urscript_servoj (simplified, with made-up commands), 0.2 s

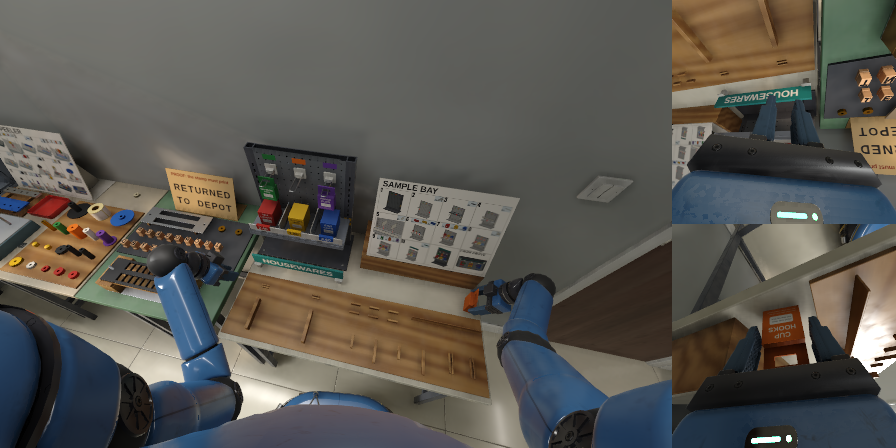R joints 40 30 42 23 -82 -115, 498 -457 39, 14 38 -91, -94 35 0, 66. L joints 34 2 115 23 -105 -57, 451 359 217, 35 -23 -91, 53 85 0, 24. Torso joints 793. Base. Camera 106 6 925, 62 5 -78, 8 -100 0
right: servoj([0.7018, 0.5272, 0.7360, 0.3947, -1.4256, -2.0097])
right: rq_move(75)
left: servoj([0.5857, 0.0397, 2.0021, 0.4086, -1.8349, -0.9941])
left: rq_move(190)
set_torso([0.793])
set_base([0.000, 0.000, 0.0000])

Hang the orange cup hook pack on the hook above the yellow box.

right: rq_move(184)
set_base([0.000, 0.000, -0.0003])
